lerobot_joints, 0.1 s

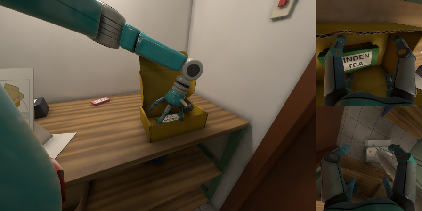R joints 70 70 -79 141 -95 83 131, 267 -252 995, -10 -6 -99, -70 72 3, 109, tips 0 -61 123, 61 0 123, 0 62 123, -62 0 123. L joints 72 47 -89 82 89 -89 70, 443 303 903, -28 28 -92, -92 -37 17, 126, tips 0 71 123, 71 0 123, 0 -70 123, -71 0 123. Torso joints 533. Base. Head 43 27. Camera 143 62 1156, 65 61 -46, 68 -73 0
{"right_j1.pos": 70.0, "right_j2.pos": 69.9, "right_j3.pos": -78.6, "right_j4.pos": 140.9, "right_j5.pos": -94.8, "right_j6.pos": 83.0, "right_j7.pos": 131.2, "right_grip.pos": 87, "right_thumb_x.pos": 0.0, "right_thumb_y.pos": -61.3, "right_thumb_z.pos": 122.6, "right_index_x.pos": 61.4, "right_index_y.pos": 0.0, "right_index_z.pos": 123.2, "right_middle_x.pos": 0.0, "right_middle_y.pos": 61.5, "right_middle_z.pos": 123.1, "right_ring_x.pos": -62.0, "right_ring_y.pos": 0.0, "right_ring_z.pos": 123.2, "left_j1.pos": 72.2, "left_j2.pos": 47.1, "left_j3.pos": -89.2, "left_j4.pos": 82.4, "left_j5.pos": 88.5, "left_j6.pos": -89.2, "left_j7.pos": 70.1, "left_grip.pos": 100, "left_thumb_x.pos": 0.0, "left_thumb_y.pos": 70.7, "left_thumb_z.pos": 122.9, "left_index_x.pos": 70.7, "left_index_y.pos": 0.0, "left_index_z.pos": 123.5, "left_middle_x.pos": 0.0, "left_middle_y.pos": -70.3, "left_middle_z.pos": 123.2, "left_ring_x.pos": -70.5, "left_ring_y.pos": 0.0, "left_ring_z.pos": 123.4, "t1.pos": 533.1, "forward.pos": 0.0, "left.pos": 0.0, "turn_left.pos": 0.0, "pan.pos": 43.1, "tilt.pos": 27.3}

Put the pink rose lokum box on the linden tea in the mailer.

{"right_j1.pos": 70.0, "right_j2.pos": 69.9, "right_j3.pos": -78.6, "right_j4.pos": 140.9, "right_j5.pos": -94.8, "right_j6.pos": 83.0, "right_j7.pos": 131.2, "right_grip.pos": 87, "right_thumb_x.pos": 0.0, "right_thumb_y.pos": -61.4, "right_thumb_z.pos": 122.6, "right_index_x.pos": 61.5, "right_index_y.pos": 0.0, "right_index_z.pos": 123.0, "right_middle_x.pos": 0.0, "right_middle_y.pos": 61.3, "right_middle_z.pos": 123.2, "right_ring_x.pos": -62.0, "right_ring_y.pos": 0.0, "right_ring_z.pos": 122.7, "left_j1.pos": 72.4, "left_j2.pos": 47.3, "left_j3.pos": -89.1, "left_j4.pos": 82.6, "left_j5.pos": 88.6, "left_j6.pos": -89.4, "left_j7.pos": 70.1, "left_grip.pos": 100, "left_thumb_x.pos": 0.0, "left_thumb_y.pos": 71.4, "left_thumb_z.pos": 122.9, "left_index_x.pos": 70.6, "left_index_y.pos": 0.0, "left_index_z.pos": 123.5, "left_middle_x.pos": 0.0, "left_middle_y.pos": -70.4, "left_middle_z.pos": 123.7, "left_ring_x.pos": -70.2, "left_ring_y.pos": 0.0, "left_ring_z.pos": 122.7, "t1.pos": 533.1, "forward.pos": 0.0, "left.pos": 0.0, "turn_left.pos": 0.0, "pan.pos": 43.0, "tilt.pos": 27.3}
